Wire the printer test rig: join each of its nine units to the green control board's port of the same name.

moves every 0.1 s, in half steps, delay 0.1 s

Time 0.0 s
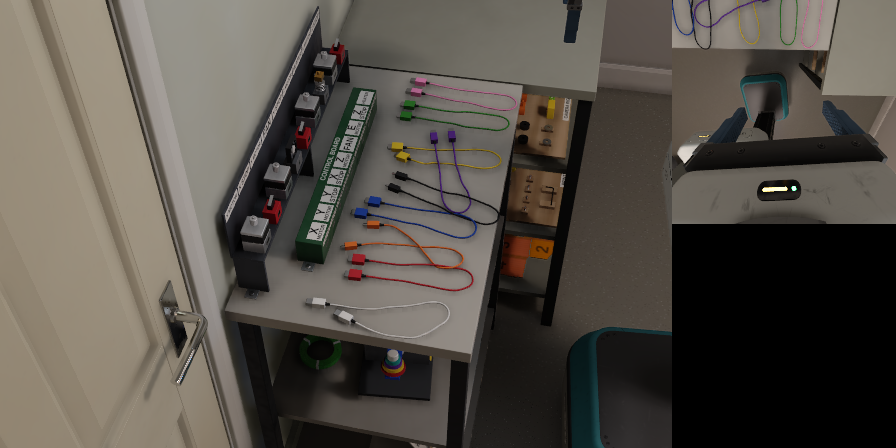C547 R596763611500600500513500599110e655662555

hold
B504500500
B514500500
B525500500
B534500500
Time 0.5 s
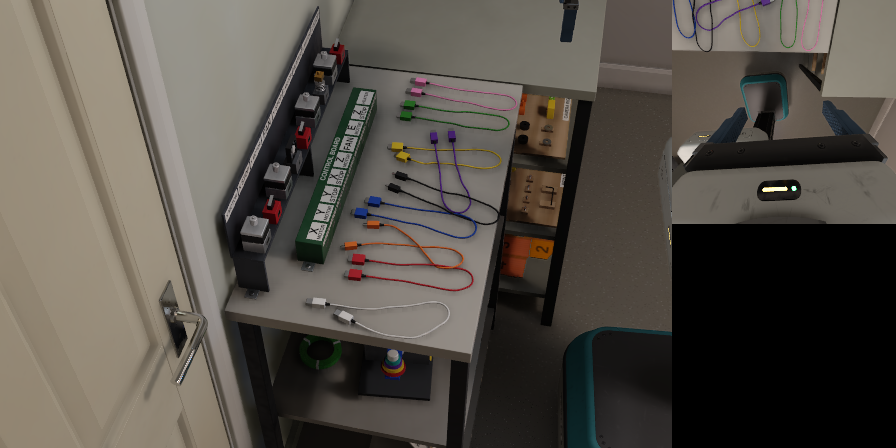C547 R591763612500600500513500599110e650662555

B537500500
B534500500
B526500500
B514500500
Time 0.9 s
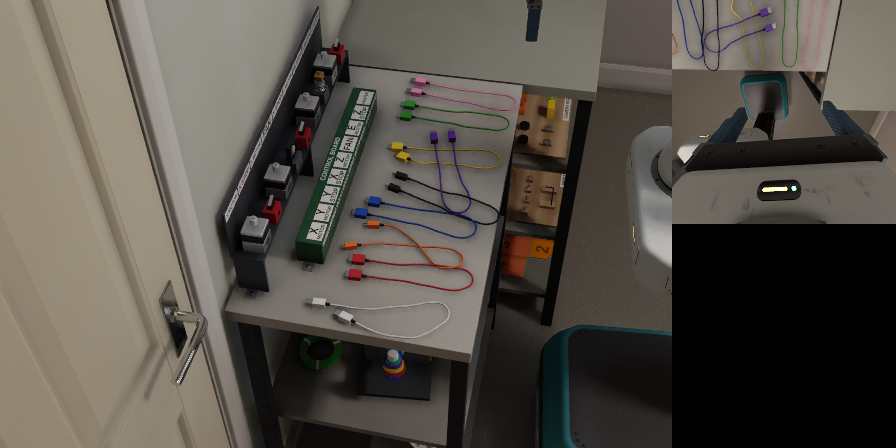C547 R577763614500600500513500599110e637662557

hold
hold
hold
hold
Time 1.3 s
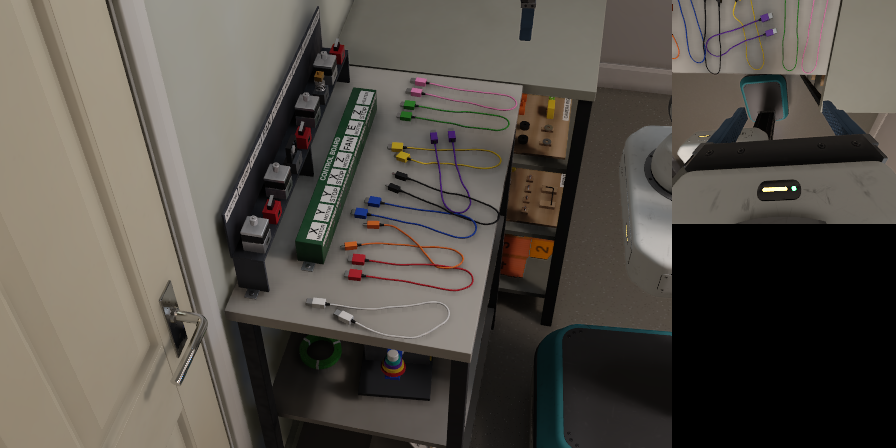C547 R577763614500600500513500599110e636662557

R487496488501500506500
R473492475502502516500
R451488456505504527500
R434484442506504535500
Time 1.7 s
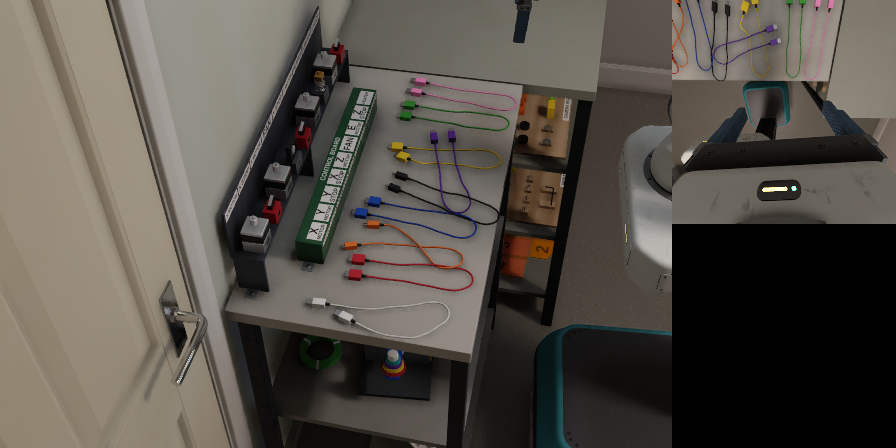C547 R571762609490599502515499599110e639661554

R421480432507506541500
R418480430507506545500
R416480428507506545500
R416480428509506545500
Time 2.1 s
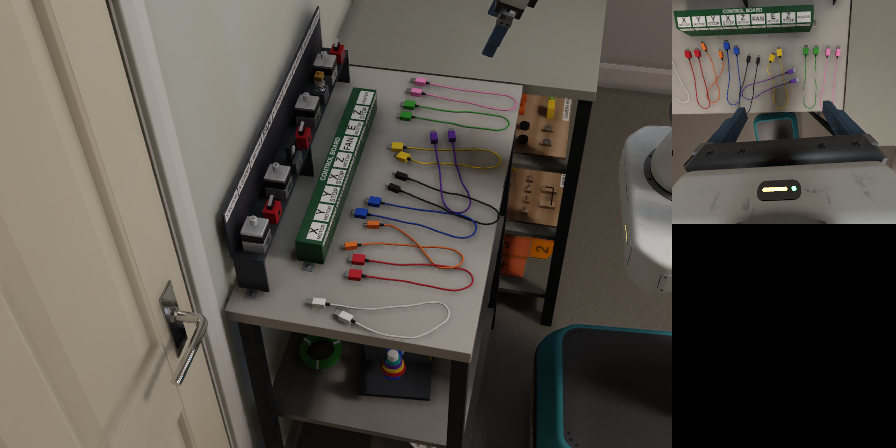C547 R555758595461592508519499598110e647661547

R416480426508506547500
R420480428509504545500
R436484444508504535500
R452488460505502525500
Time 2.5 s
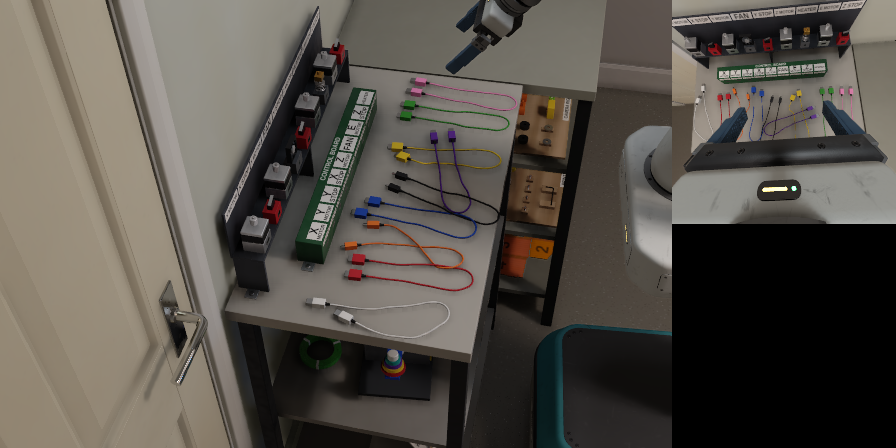C547 R539754581436576515523499597110e651661547

R463490469504502521500
R469492472504502517500
R479494477503500510500
R488496486501500506500
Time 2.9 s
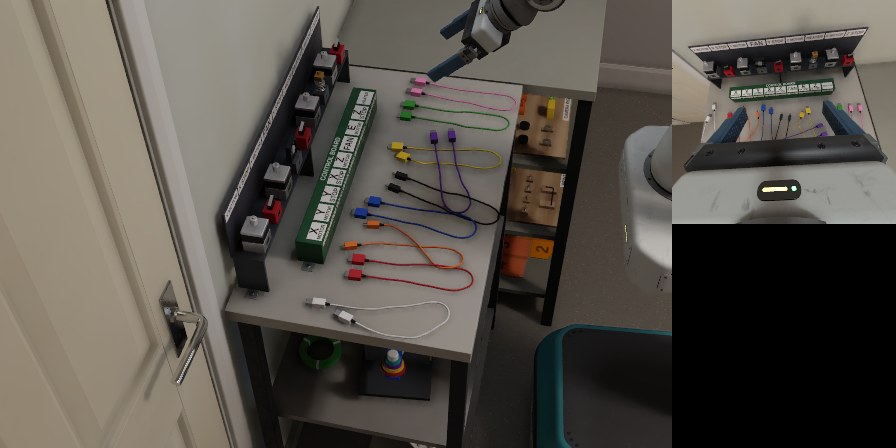C547 R533753576428567517523500597110e649661548

hold
hold
hold
R504502498498500496500
R511506495497498490500
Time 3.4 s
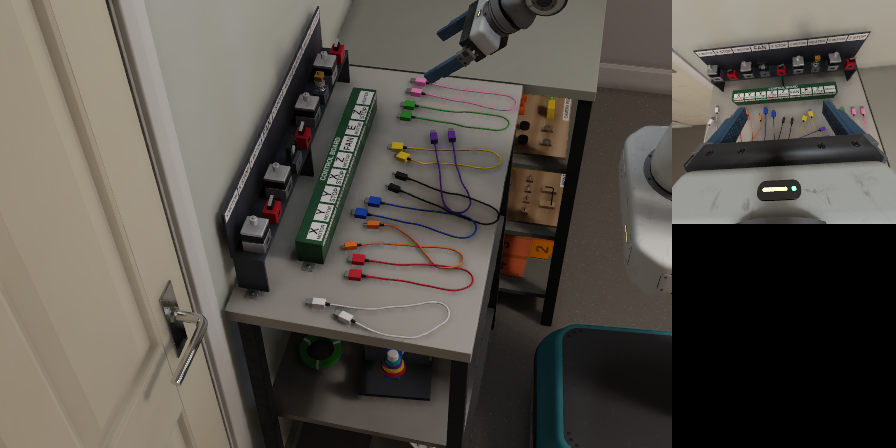C547 R533753575427567517523501597110e649661548

R519510492496498483500
R525514491493500477500
R532516488493502471500
R534518486492500469500
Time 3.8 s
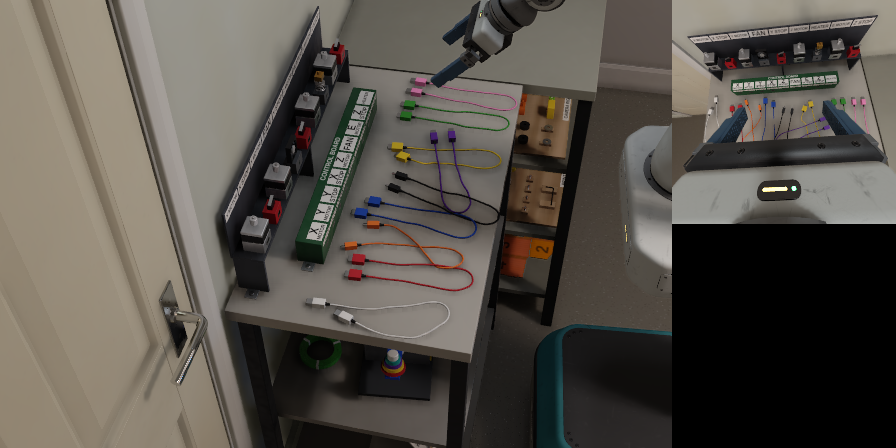C547 R537755574437576514523501597110e650661548

R536518486492500467500
R536518486492500467500
R530516487493500471500
R525514489495502475500
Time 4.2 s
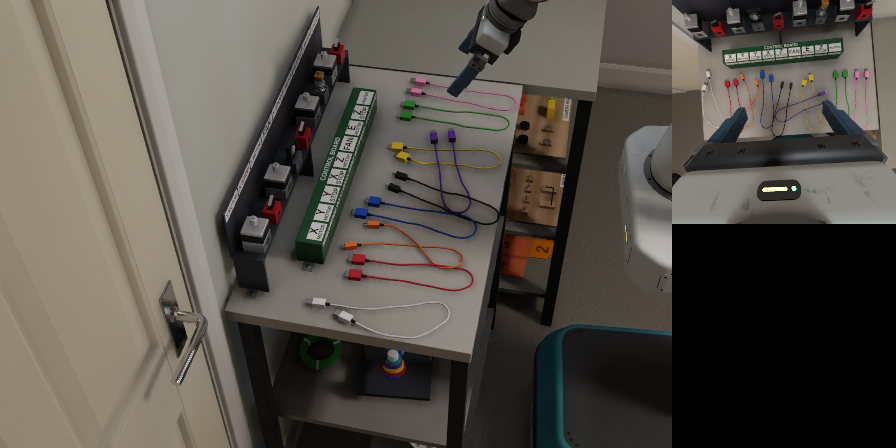C547 R544759571456589510523501597110e648661548

R517510494496500483500
R511506495497500490500
hold
hold
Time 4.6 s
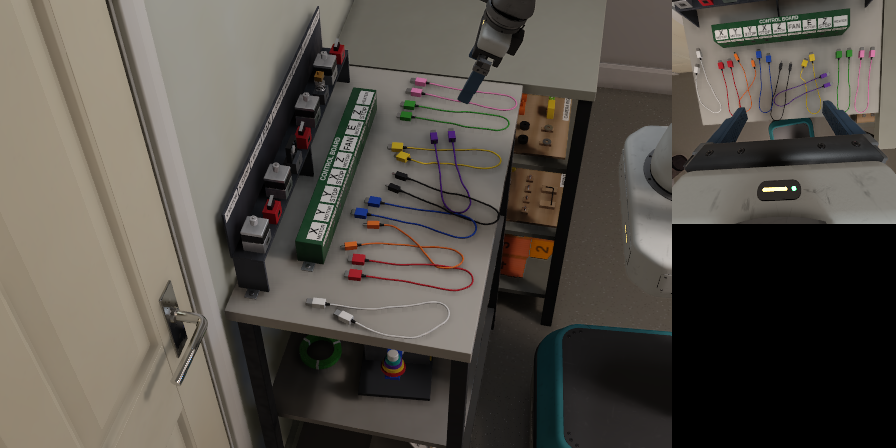C547 R547760570466594508524501597110e646661549

R500500500
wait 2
R500506500e500506500
R500518500e500518500
R500532500e500532500
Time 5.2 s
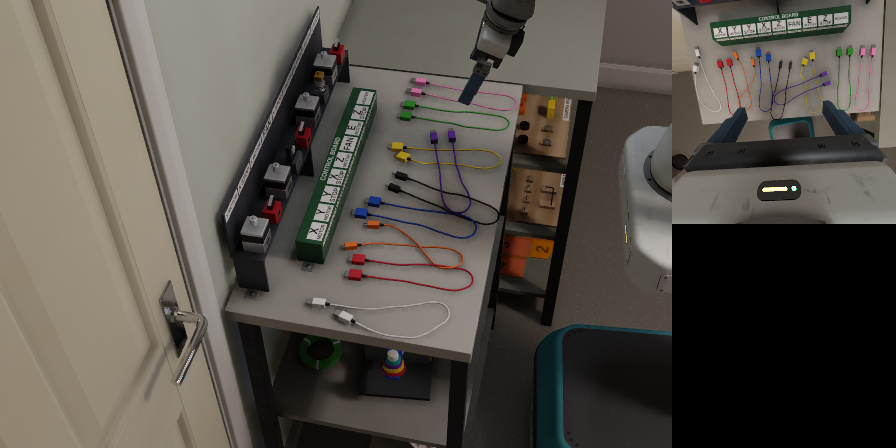C547 R548762570466594508524501597110e646662549

R500542500e500540500
R500550500e496544502
R500554500e494544501
R500548500e496544502
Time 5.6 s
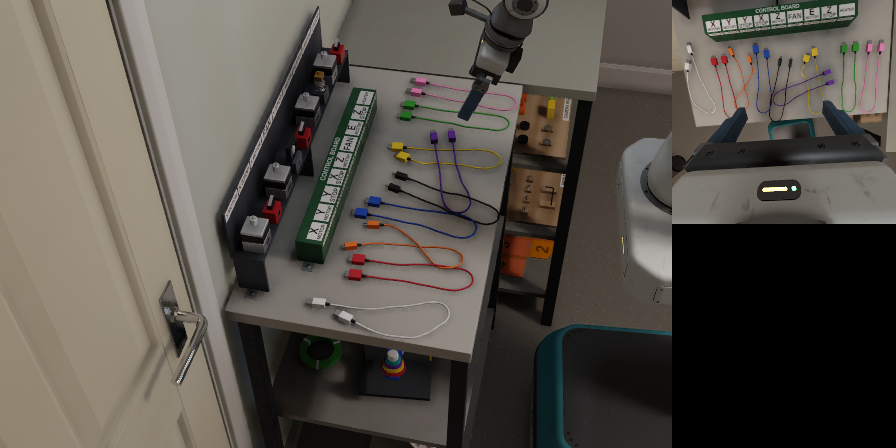C547 R547772570466594508524501597110e645671549

R502542500e500542500
R502538500e502542500
R500540500e500542500
R500542500e500542500
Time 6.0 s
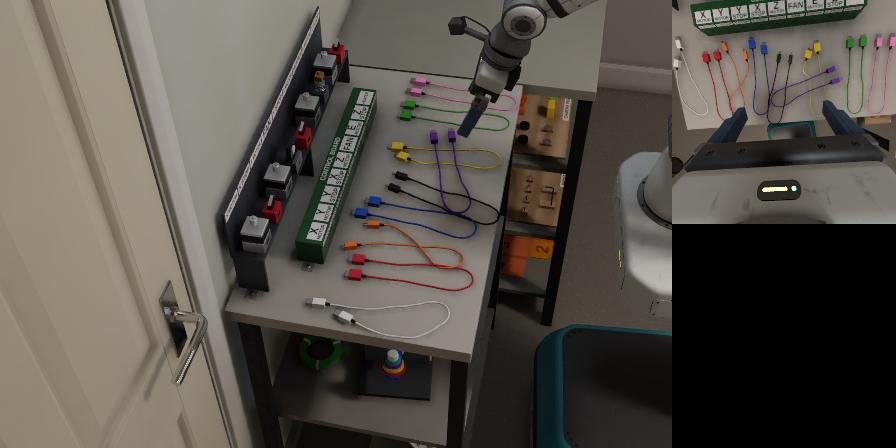C547 R548781570466594508524501597110e645680549

R500540500e500542500
R500540500e500542500
R500542500e500542500
R500540500e500542500
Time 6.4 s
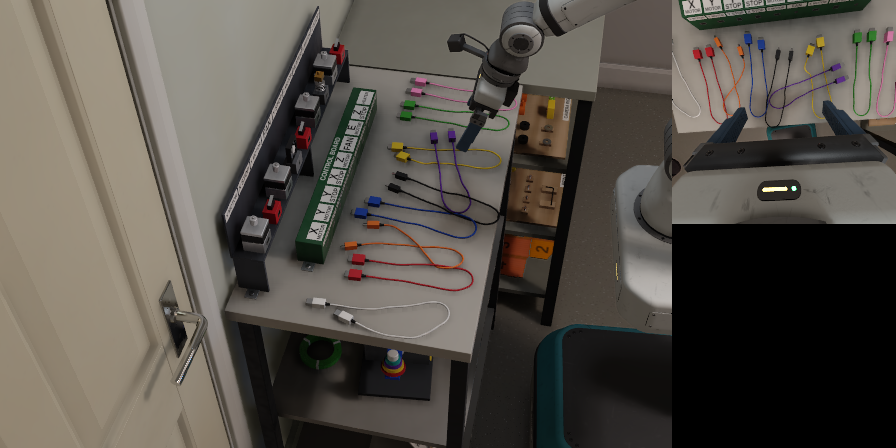C547 R547790570466594508524501597110e645689549

R500538500e502542500
R500540500e500542500
R500540500e500542500
R500534500e504542498
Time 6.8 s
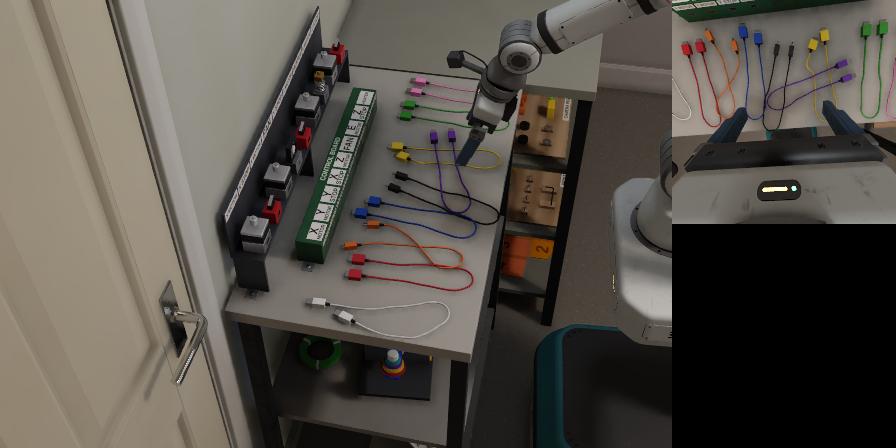C547 R547798570466594508524501597110e645697549

R500522500e506536499
hold
hold
hold
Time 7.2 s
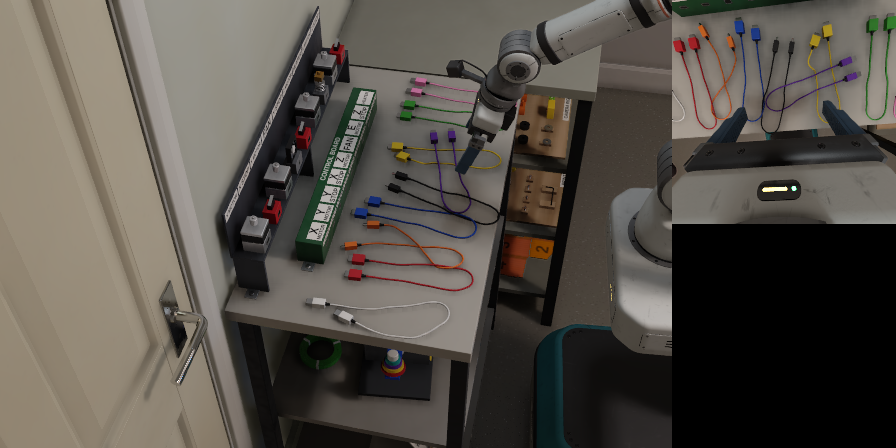C547 R547801570466594508524501597110e646702548

hold
hold
R488504503498504498500
R473510505498506496500
R452516510499512494500
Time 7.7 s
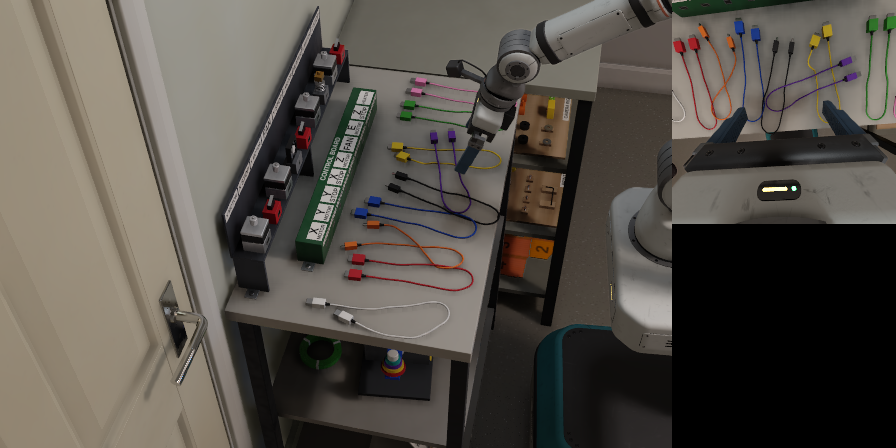C547 R546802570467594508526501597110e643702549

R436520513499516492500
R422524515497520492500
R413528518495522489500
R411532518495524489500
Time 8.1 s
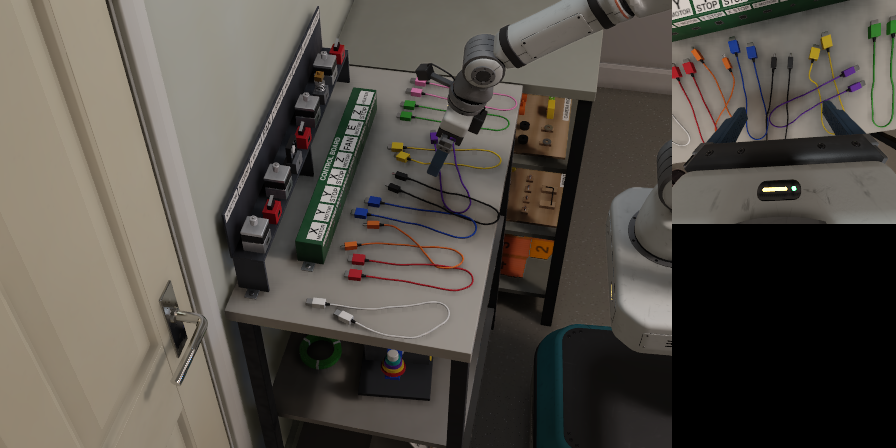C547 R532806572474596510537501593110e623704553

R416536516495524489460
R432542512497520492460
R450542510497516494460
R471534507496512498460
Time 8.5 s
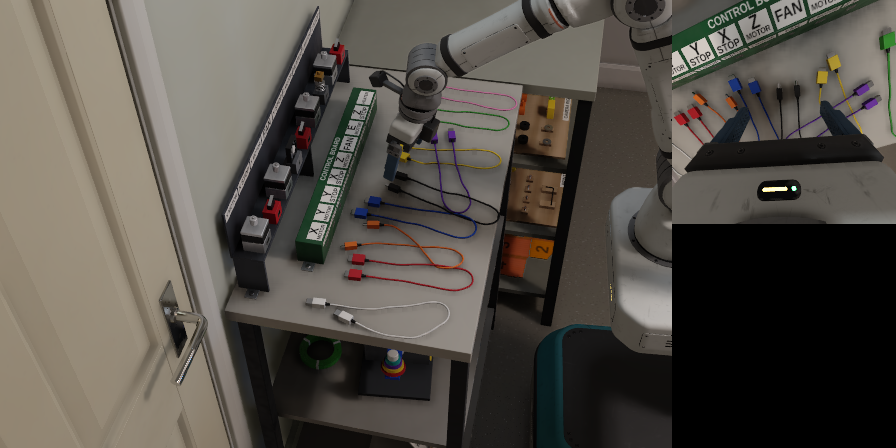C547 R516814575483598510551500586094e603711556

R483522504498508500460
R494510501500504500460
R498502500500500500460
R500500500500500500460
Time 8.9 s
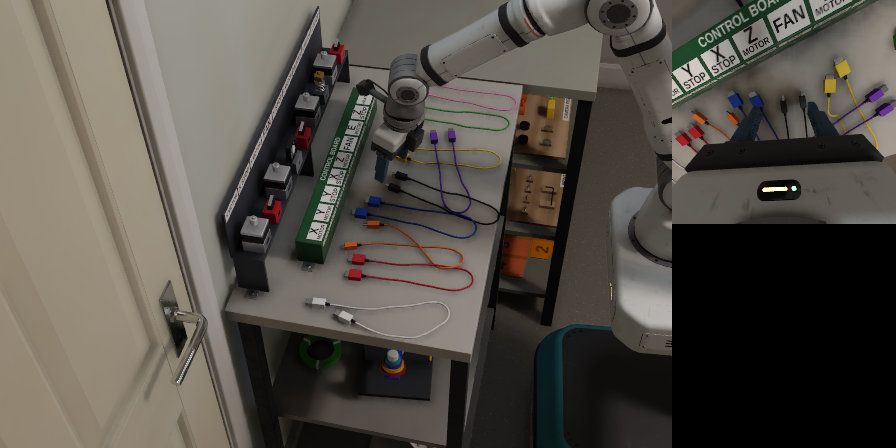C547 R513818576485598510556500583058e599713557

R502498500500500500468
hold
hold
R500500500
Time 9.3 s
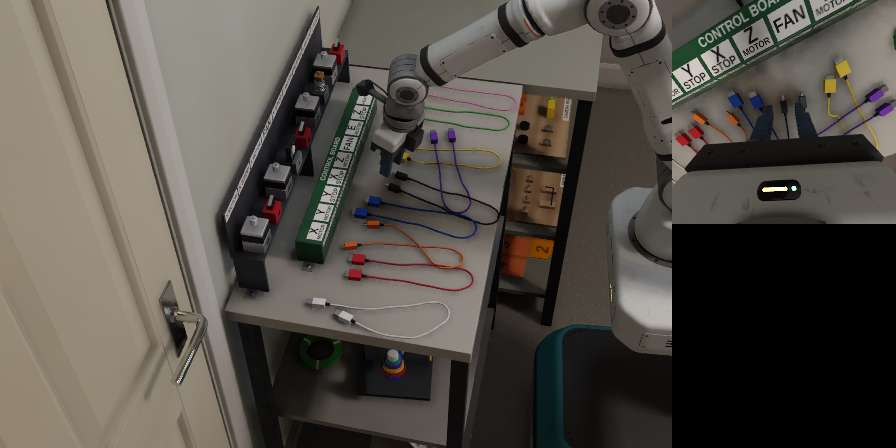C547 R513818576485598510556500583022e599713557

R502506498500498500497
R505514495500496500500
R509526493500494500500
R511540491500494500500
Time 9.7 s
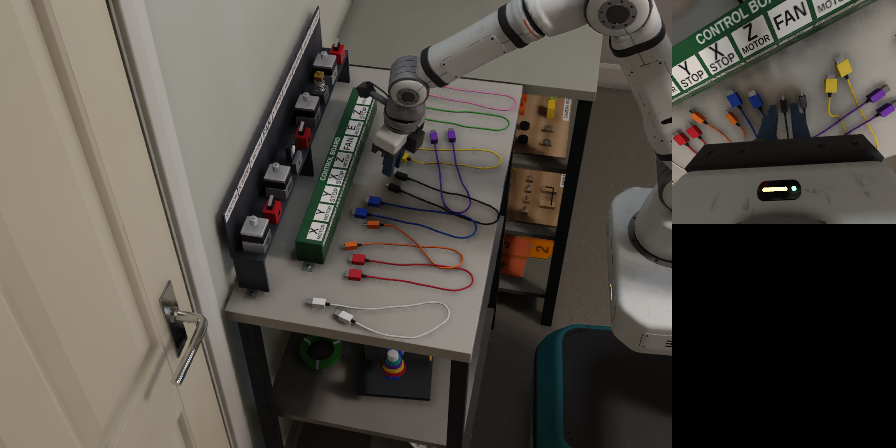C547 R513819575485598510554500584018e599713557

R509546493500496500500
R504542496
R502532498
R500522500
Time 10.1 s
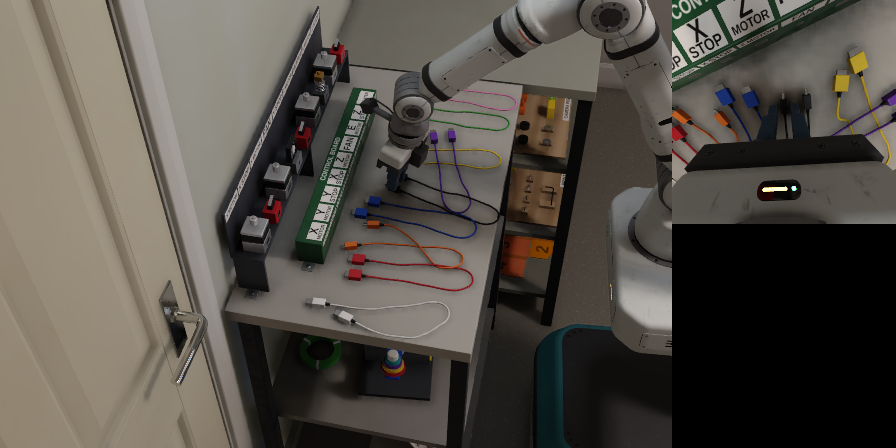C547 R515828574485598509552500585018e596715557

R500514500
hold
hold
R502498500500498500482
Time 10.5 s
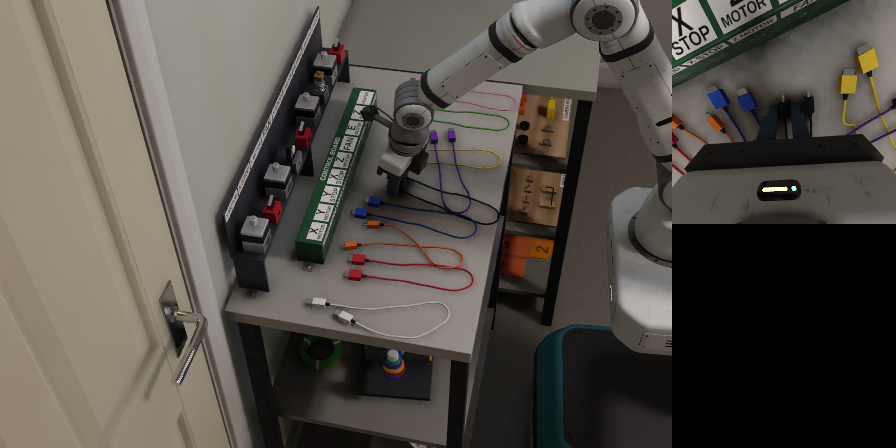C547 R515831574485598509552500585018e595715557

hold
R500500500
hold
hold
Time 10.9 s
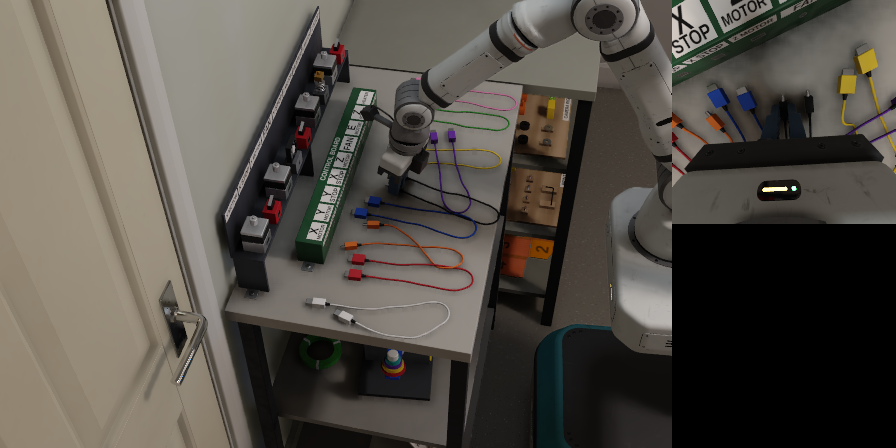C547 R515831574485598509551500586010e595715557

hold
R500486500
R500468500
R501444506500494500500
R500434516500490500500
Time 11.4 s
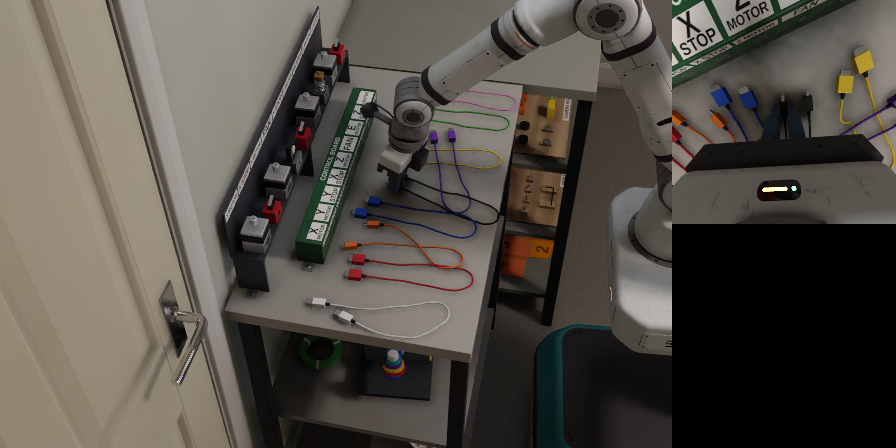C547 R515826574485598509551500586010e598713557

R500450548500488500500
R499476580500486500500
R498494600500484500500
R500498603500484500500
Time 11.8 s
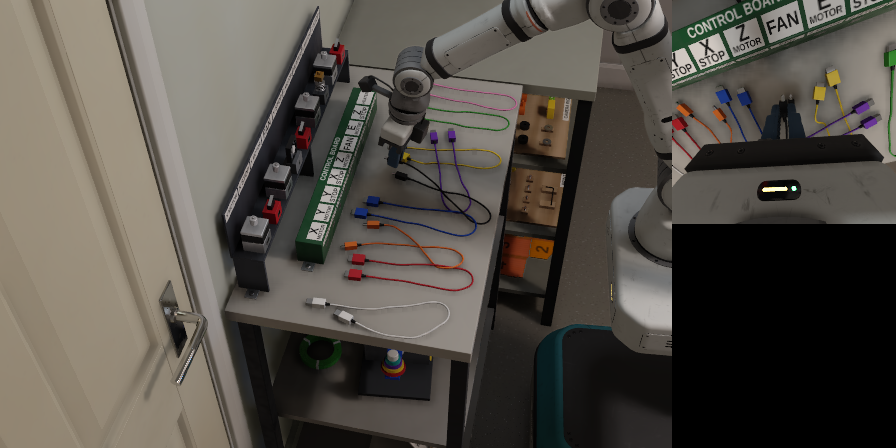C547 R515818586484598507542500591010e600713562

R500498601502486500500
R498500602502486500500
R498500602502486500500
R500500601502486500500
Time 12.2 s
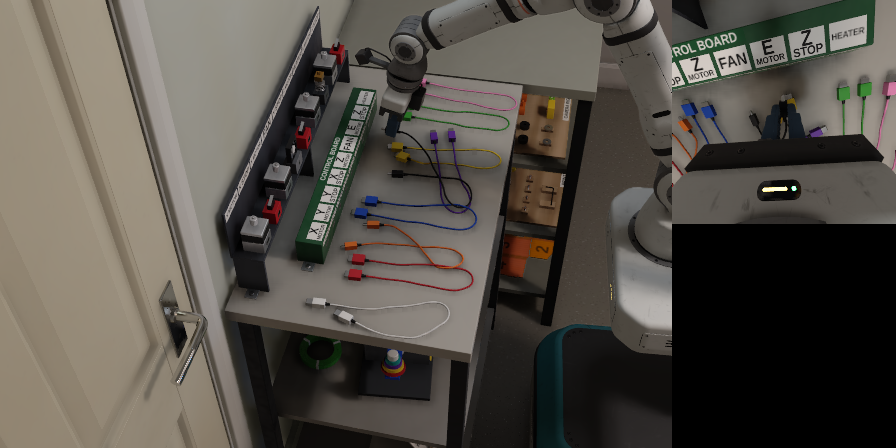C547 R514818607483598506532500595010e597716572

R500502589500488502500
R497510572500490500500
R497524546502494500500
R495534524
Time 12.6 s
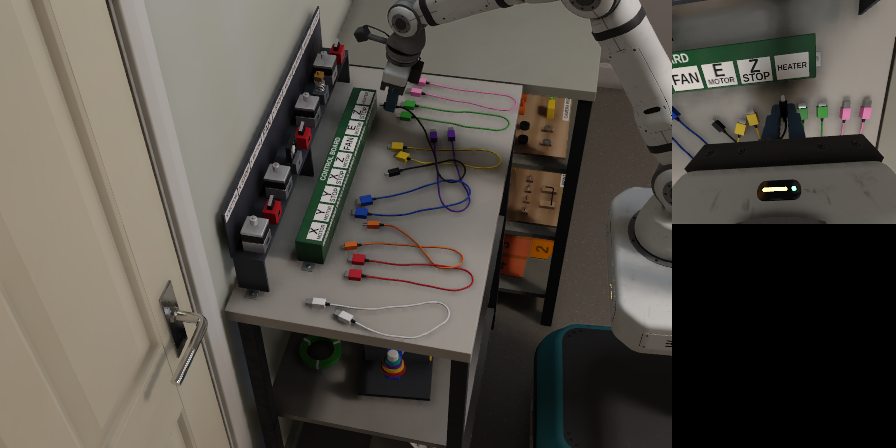C547 R514819624483598504524500597010e594721580

R495532507
R496524504
R498514502
hold
